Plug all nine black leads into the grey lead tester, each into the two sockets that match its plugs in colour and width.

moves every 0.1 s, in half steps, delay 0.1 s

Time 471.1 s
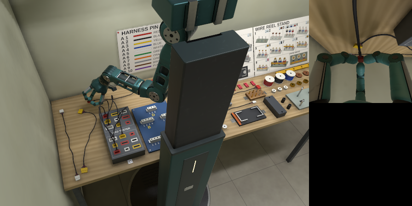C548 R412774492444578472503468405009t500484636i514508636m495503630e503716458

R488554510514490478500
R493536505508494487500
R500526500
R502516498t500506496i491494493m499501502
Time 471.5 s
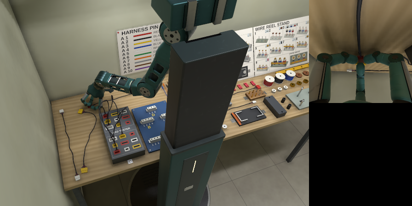C548 R410786494457587475505475403009t500484636i514508637m495503630e493713463

R502510500t500504498i494496496m496502504
Rt500503498i495497496m495503504
hold
hold
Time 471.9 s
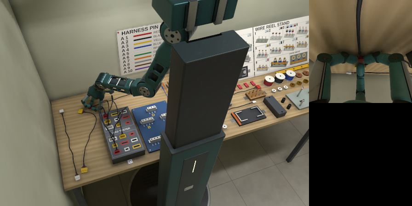C548 R410787494457587475505475403012t500484636i514508636m491505633e492712463

hold
Rt500502499i498498498
Rt500500501i500500501m501500500
Rt500499500i501500500m499500500
Rt500498500i502501500m499501500
Rt500497500i503501500m498501500
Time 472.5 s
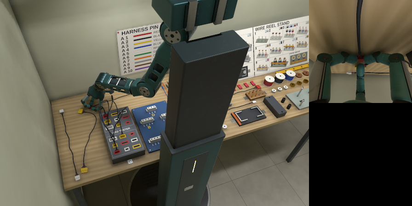C548 R410787494457587475505475403014t500483637i515509637m490506634e492712463

Rt500497500i503502500m497502500
Rt500496500i505503500m497502500
Rt500496500
R500502500i504502500
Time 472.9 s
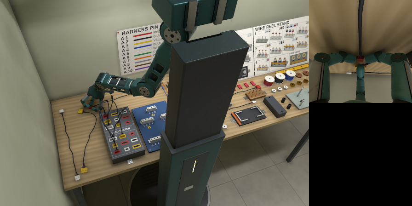C548 R410787494457587475505475403021t500480636i518511636m487508634e492712463

Rt500498500
Rt500498500i502501501
hold
Rt500499501
hold
hold
Ri501501502
Rt500500501
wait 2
R500492500
